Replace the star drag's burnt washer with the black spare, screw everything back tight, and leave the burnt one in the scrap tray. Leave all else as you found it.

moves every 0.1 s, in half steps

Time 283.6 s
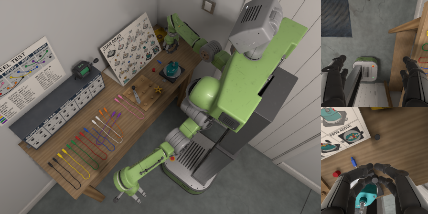C562 R532800523499600501586500551001t518490644i518507644m482516647r482486647e583735463 L479786290500600500422500562126t518574647i518426647m482426647r482574647e534749338

R542444429497508499500t500499500i500501500m500492497r500508497
R541456432497506499500t500505498i500493497m500486495r500514494e540504447 Le500498500
R537476437497504499500t500508497i500489495m500483493r500517492
R531498446497504497500i500491496m500483493
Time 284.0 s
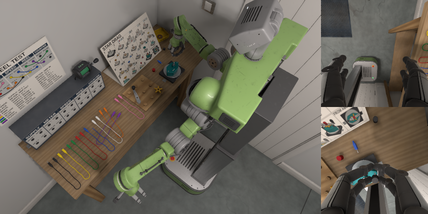C562 R541791508498600501588501547000t518493644i518505642m482515646r482487646e592736451 L479786290500600501421500562126t518574647i518426647m482426647r482574647e534748338

R520522467
R508540486t500497501i500503501m500492497r500507497
R502542499t500496502i500506503m500495499r500504499
R503534501
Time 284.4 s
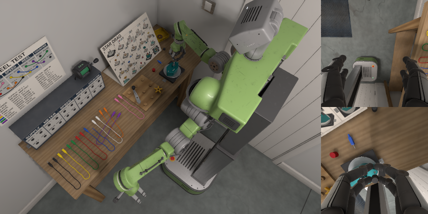C562 R542798505500600499589500546002t518490645i518508644m482516647r482486646e594739448 L479786290500600501422500562126t518574647i518426647m482426647r482574647e534748338

R503518501t500499500i500501500m500492497r500508497
Rt500505498i500493497m500486495r500514495e502536499
Rt500507497i500489495m500483493r500517493
Rr500517493
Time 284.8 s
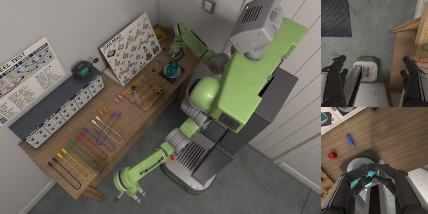C562 R542800505500600500589500546000t518493644i518505643m482515646r482487646e594742448 L479786290500600501422500562126t518574647i518426647m482426647r482574647e534748338

Rt500501499i500498499m500487495r500513495e502516499
Rt500496501i500506502m500495498r500505498
R502498499
Ri500505502
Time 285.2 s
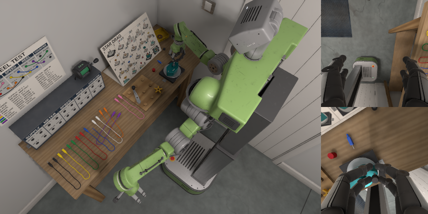C562 R542800505500600499589500546004t518489645i518509644m482516646r482486646e594743448 L479786290500600501422500562126t518574647i518426647m482426647r482574647e534748338

Rt500503499i500496499m500488496r500511496
Rt500508497i500489496m500483493r500517493
Rt500507497i500489495m500483493
Ri500493497
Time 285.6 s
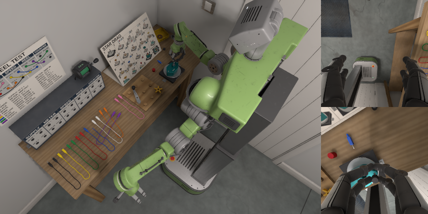C562 R542800505500600499589500546000t518493644i518505643m482515646r482487646e594743448 L479786290500600501422500562126t518574647i518426647m482426647r482574647e534748338

R502502499t500498501i500502501m500491497r500509497
R502510499t500496502i500506502m500495499r500505499
R500516500
R500512500t500499500i500501500m500492497r500508497
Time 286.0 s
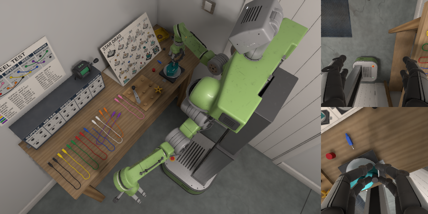C562 R542802505500600499589500546004t518489645i518510645m482516647r482486647e594744448 L479786290500600501422500562126t518574647i518426647m482426647r482574647e534748338

Rt500505498i500493497m500485494r500515494
R502500499501500502500t500507496i500489495m500483492r500517492
Rt500506497i500491496m500483493
Rt500501500i500499500m500488496r500512495
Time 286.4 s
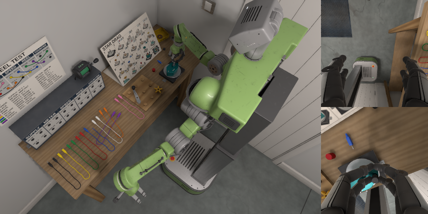C562 R542803505499600500589501546000t518493643i518505643m482515646r482487646e594744448 L479786290500600501422500562126t518574647i518426647m482426647r482574647e534748338

Rt500496502i500506502m500495498r500505498
Rt500496502m500495499
Rt500499500i500502500m500492497r500508497
R504500500500506500500t500506497i500491496m500483493r500516493
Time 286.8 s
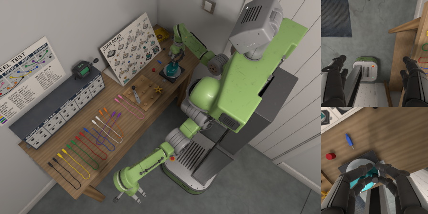C562 R542803505499600500589501546003t518490645i518509644m482516647r482487646e594744448 L479786290500600501422500562126t518574647i518426647m482426647r482574647e534748338

R504502500500514500500t500512494i500482492m500475488r500524488
R509502501500548500500t500511495r500524488
R516500503500588500500t500504498i500494497m500482492r500518492
R520500501500612500500t500497501i500505502m500492498r500507498
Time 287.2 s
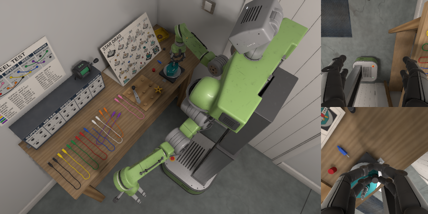C562 R544803505499600500600501502000t518493644i518504642m482515646r482487646e595746448 L479786290500600501422500562126t518574647i518426647m482426647r482574647e534748338

R521500499500618500500t500495502i500508503m500495499r500504499
R519500493500618500500t500495502
R517500489497618499500t500502499i500498499m500488495r500512495
R517500487497620499500t500510495i500486493m500479490r500521490
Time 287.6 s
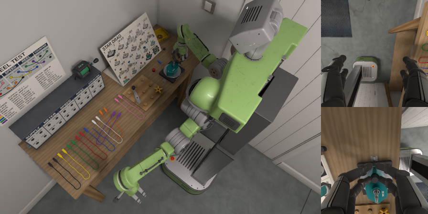C562 R548803504499600500567500426002t518490644i518509644m482515646r482486647e597750446 L479786290500600501422500562126t518574647i518426647m482426647r482574647e534748338

R513500484500620500500t500513494i500482491m500475488r500525488
R508500482500618500500r500525488
R506498481498616501500t500503499i500494498m500483493r500518492
R504496488497580499500t500496502i500504502m500493498r500508497
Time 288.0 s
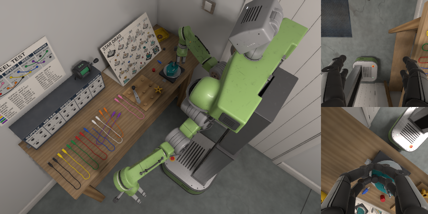C562 R549803501499600500498500400000t518493643i518505642m482515646r482487646e599755443 L479786290500600501422500562126t518574647i518426647m482426647r482574647e534748338

R502492495499534498500t500494502i500508503m500496499r500505498
Ri500507502r500505498
R502494499t500502499i500498499m500488495r500512495
Rt500510496i500486494m500479491r500521491
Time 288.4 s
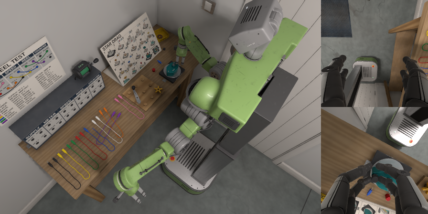C562 R549802500500600500483500401003t518490644i518509644m482515646r482486647e599755443 L479786290500600501422500562126t518574647i518426647m482426647r482574647e534748338

Rt500513494i500482491m500475488r500525488
Ri500486493
Rt500503499i500496498m500484493r500517493
Rt500495502i500506503m500494498r500507498
Rt500494502i500508503m500496498r500505498
hold
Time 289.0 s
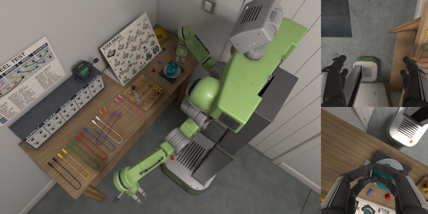C562 R549802500500600500483500401002t518490645i518508644m482516647r482486647e599755444 L479786290500600501422500562126t518574647i518426647m482426647r482574647e534748338

Rt500504498i500495497m500486494r500515493
Rt500512495i500483492m500477490r500524489
Rt500513494i500482491m500475488r500525487
Rt500508496i500488494m500477489r500524488
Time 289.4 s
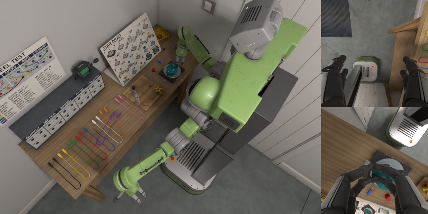C562 R549802500500600500483500401000t518493643i518505642m482515646r482487646e599755444 L479786290500600501422500562126t518574647i518426647m482426647r482574647e534748338

Rt500501500i500499500m500486495r500514494
Rt500494502i500508503m500496498r500505498
Rt500494502i500508503
Rt500496501i500505502m500494498r500506498
Rt500505498i500493497m500485494r500516494
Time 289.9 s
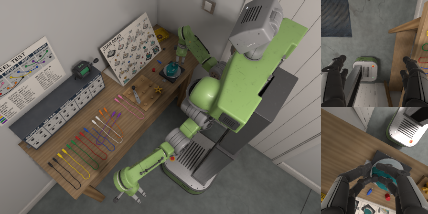C562 R549802500500600500483500401007t518488645i518511645m482516646r482486647e599755444 L479786290500600501422500562126t518574647i518426647m482426647r482574647e534748338

Rt500513494i500482491m500476489r500524488
R501500497501504502500t500510496i500486493m500479491r500521490
R501502497501508502500t500499500i500500499m500489495r500511495
R501502497t500490503i500512504m500500499r500498499
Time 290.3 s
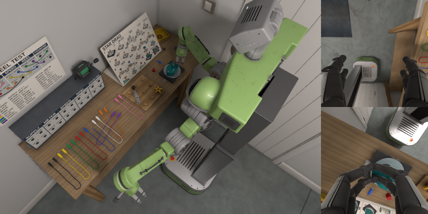C562 R549802500499600500480500402000t518492643i518505642m482515646r482486646e599755443 L479786290500600501422500562126t518574647i518426647m482426647r482574647e534748338

R502502499498496501500t500487503i500516505m500505500r500494500
R501502504498466501500t500489503m500505501r500494500
R502502512500424500500m500505501r500495501
R499500515502394499500t500499501m500502501r500498501
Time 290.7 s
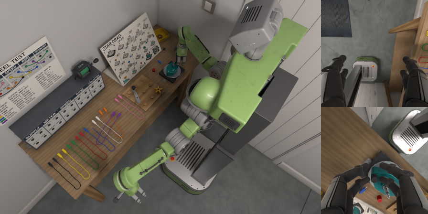C562 R549803501499600499506499400023t518480646i518520647m482519646r482481646e598754444 L479786290500600501422500562126t518574647i518426647m482426647r482574647e534748338

R497498516502384499500i500501500
R493498515501380502500i500499500m500499500r500501500
R490498514501380502500i500499500m500499500
R489498510501382502500
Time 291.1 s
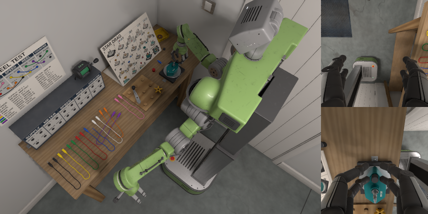C562 R547803505500600500586500449023t518480647i518520647m482520647r482480647e597750447 L479786290500600501422500562126t518574647i518426647m482426647r482574647e534748338

R488498507503382501500
R485500501500382500500t500506500i500495500m500495500r500506500
R484500497500382500500
R487498499501404502500t500506500i500495500m500495500r500506500
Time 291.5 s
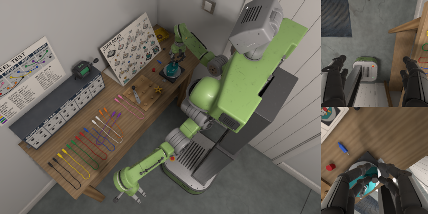C562 R543803505500600499595500530014t518485647i518516647m482516647r482484647e594746448 L479786290500600501422500562126t518574647i518426647m482426647r482574647e534748338

R495498498501444502500t500505500i500495500m500494500r500505500
Rt500504498i500495498m500493497r500507497
R504500499500502500500t500508496i500487494m500485493r500515493
R507500502500534500500t500512493i500481490m500478488r500523488
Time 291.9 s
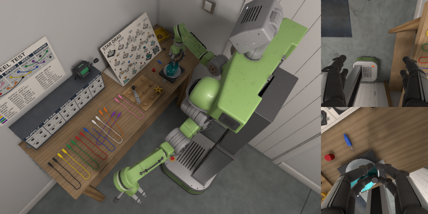C562 R543803505500600499591500541000t518492644i518507643m482515646r482486647e594746448 L479786290500600501422500562126t518574647i518426647m482426647r482574647e534748338

R514498503500578500500t500511495m500477489r500523489
R518498502500608500500t500506497i500491496m500481491r500520491
R521498499500618500500t500498501i500502501m500491497r500510497
R519496495500618500500t500495502i500507503m500496499r500504499e510510492
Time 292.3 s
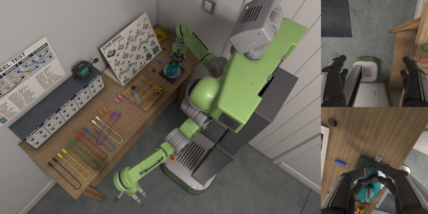C562 R546803505499600500594500467000t518492644i518506643m482515646r482486647e596749447 L479786290500600501422500562126t518574647i518426647m482426647r482574647e534748338

R518498491500620500500r500505498
R515498488500620500500t500499500i500501500m500492497r500509496
R513500484497618499500t500508496i500489494m500482492r500518491
R509500484497618499500t500513493i500481490m500475487r500525487
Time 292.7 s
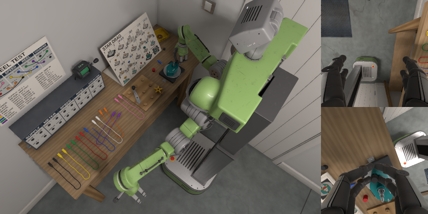C562 R549803502499600500536500407000t518493643i518506642m482514646r482486646e598752445 L479786290500600501421500562126t518574647i518426647m482426647r482574647e534748338

R506498481498618501500t500511495i500484492m500476488r500525488
R503498484500596500500t500507497i500490495m500479490r500522490
R501498491500556500500t500498500i500501500m500489495r500511495
Rt500489503i500512504m500501500r500499500
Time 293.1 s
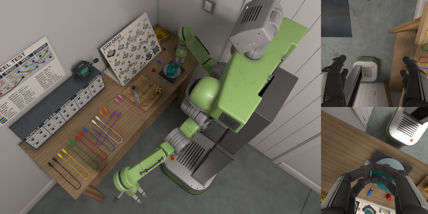C562 R549803500500600500479500402000t518492644i518505642m482514646r482486646e599756443 L479786290500600501422500562126t518574647i518426647m482426647r482574647e534748338

R502498499498498501500t500486503i500516505m500505501r500495501
R502498506500466500500m500506500r500495500
R502498512500422500500t500495501r500495500
R501500515500392500500m500502500r500498500
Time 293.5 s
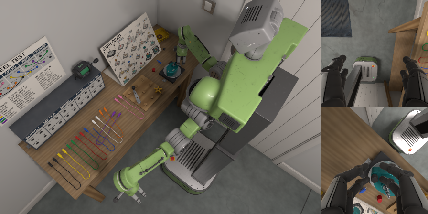C562 R549803502500600500516500401024t518479646i518520647m482520646r482480647e598754444 L479786290500600501422500562126t518574647i518426647m482426647r482574647e534748338

R497500516500382500500i500501500
R493500515501382502500
R490498514501382502500t500501500i500499500
R489498510503380501500
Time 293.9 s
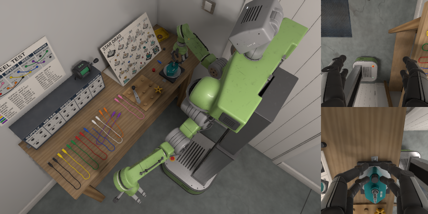C562 R547803505500600499586500448024t518480647i518520647m482520646r482480647e597750447 L479786290500600501422500562126t518574647i518426647m482426647r482574647e534748338

R487498505503380501500
R484498502501382502500t500505500i500494500m500495500r500505500
R485498499500382500500
R489500498500404500500t500505500i500494500m500495500r500505500
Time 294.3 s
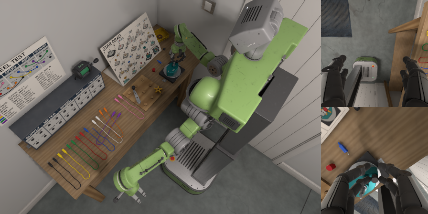C562 R543803505500600499595500531015t518484647i518515647m482516647r482484647e594747448 L479786290500600501422500562126t518574647i518426647m482426647r482574647e534748338

R495498498501444502500t500505500i500495500m500495500r500506500
R499498498t500501500i500497499m500497499r500503499
R502498499501502502500t500505498i500490496m500490496r500511496e501494497
R507500502500536500500t500510495i500483492m500481492r500519491
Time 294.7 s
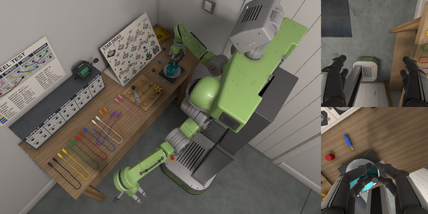C562 R542803505499600500590501544007t518488646i518510646m482516647r482485647e594745448 L479786290500600501422500562126t518574647i518426647m482426647r482574647e534748338

R514500503500578500500t500514493i500479489m500475488r500524488
R520498501500608500500i500485491m500476488
R521498499500618500500t500503498i500495497m500485493r500514493
R519498495500620500500t500496501i500506502m500496498r500504498
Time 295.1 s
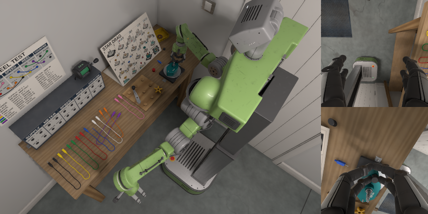C562 R546803505499600500594501467000t518492644i518504643m482515646r482486646e596748447 L479786290500600501422500562126t518574647i518426647m482426647r482574647e534748338

R518498491500618500500t500495502i500507503m500496499r500503499
R515498488498618501500t500496501
R514498486497620499500t500504498i500495498m500487495r500513495
R509500484497620499500t500511495i500484492m500479490r500522490
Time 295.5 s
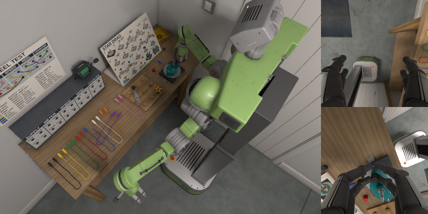C562 R549803502499600500535500406000t518490644i518506644m482514646r482485647e598753445 L479786290500600501421500562126t518574647i518426647m482426647r482574647e534748338

R506500483500618500500t500513494i500481490m500477488r500525488
R503498486500596500500t500508496i500489493m500479490r500522489
R503498490498556501500t500499500i500500499m500490496r500511495
Rt500490502i500513503m500501499r500499499
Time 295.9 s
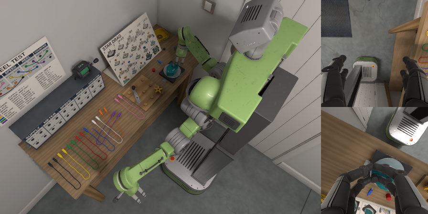C562 R549803500499600500479500402000t518491643i518504642m482514646r482485646e599756443 L479786290500600501422500562126t518574647i518426647m482426647r482574647e534748338

R504498500500498500500t500487504i500517505m500506501r500495501
R504498505500464500500t500490503i500515504m500506501r500495501
R502500512500422500500i500508502m500505501r500495500
R499500515500392500500m500502500r500498500
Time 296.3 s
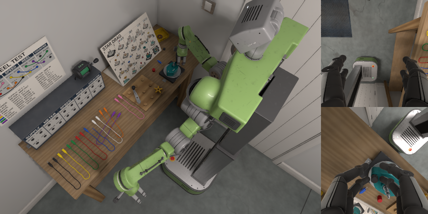C562 R549803501499600500506500400023t518480647i518519647m482520647r482481647e599755444 L479786290500600501422500562126t518574647i518426647m482426647r482574647e534748338

R495498517500382500500
R493498515500382500500t500501500i500499500m500499500
R490500514501382502500
R489500510503380501500
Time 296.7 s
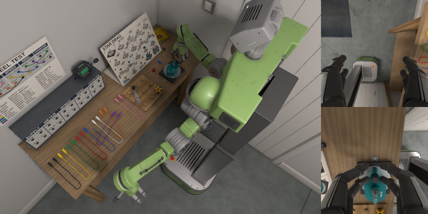C562 R547803505500600499585500448022t518481647i518519647m482520647r482480647e596751447 L479786290500600501422500562126t518574647i518426647m482426647r482574647e534748338

R485498506503380501500
R484498502501382502500t500505500i500495500m500495500r500505500
R485498499501382502500
R489498498501404502500t500505500i500495500m500495500r500505500e496476501 Le500502500
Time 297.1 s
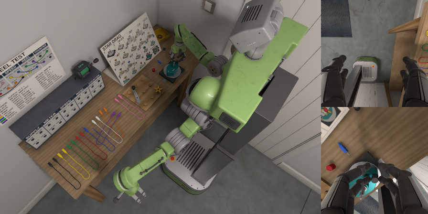C562 R543803505500600500595500530014t518485647i518515647m482516647r482484647e595747448 L479786290500600501422500562126t518574647i518426647m482426647r482574647e534748338

R495498498500444500500t500505500i500495500m500499500r500505500
R499498498500478500500t500502499i500498499m500496499r500503499
R502500499501494502500t500506497i500491496m500489496r500510496
Rt500511494i500484492m500480491r500519491
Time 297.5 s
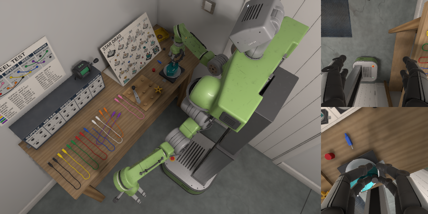C562 R542803505500600500589501546002t518490645i518509644m482515647r482486646e594745448 L479786290500600501422500562126t518574647i518426647m482426647r482574647e534748338

Rt500514493i500480489m500475487r500524488
Rt500510495i500485492m500476488
R502498499500504500500t500502499i500496498m500486494r500514494
R502498499500508500500t500495502i500506503m500496499r500503499
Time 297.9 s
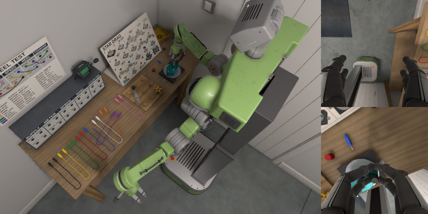C562 R542803505499600500589501545000t518493643i518505642m482514646r482486646e594745448 L479786290500600501422500562126t518574647i518426647m482426647r482574647e534748338

R507498502500536500500t500494502
R514498503500578500500t500496501
R520498501500608500500t500504498i500494497m500486495r500512495
R520498497500618500500t500512495i500484492m500478490r500521490
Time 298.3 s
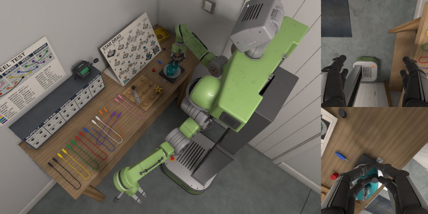C562 R545803505499600500599501487000t518491644i518507643m482515646r482485646e595747448 L479786290500600501422500562126t518574647i518426647m482426647r482574647e534748338

R519500493500618500500t500513494i500482490m500475488r500524488
R518498491498618501500i500487493m500476488r500523489
R517498487497618499500t500502499i500496498m500485494r500514494
R512498485497618499500t500495502i500506503m500495499r500504499
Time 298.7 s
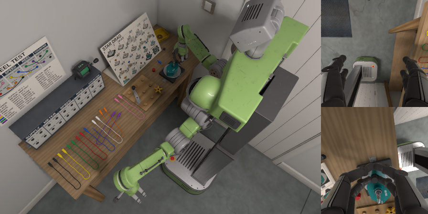C562 R548803503500600500555500416000t518493643i518505642m482514646r482486646e598751445 L479786290500600501422500562126t518574647i518426647m482426647r482574647e534748338

R508498482499620498500t500494502i500507503m500496499r500504499
R506498481500620500500
R503500484498596501500i500504501m500496498r500504499
R501500491498554501500t500496501i500505501m500499499r500501499
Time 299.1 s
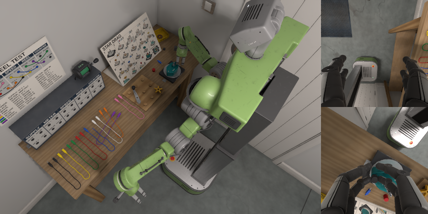C562 R549803500499600500488500401007t518487645i518511645m482515647r482485647e599755443 L479786290500600501422500562126t518574647i518426647m482426647r482574647e534748338

Rt500493502i500508502m500503500r500497500
R502500499500498500500t500493501i500508501m500504500r500496500
R502500506500466500500t500496501m500504500r500496500
R502498512500422500500t500499500r500498500
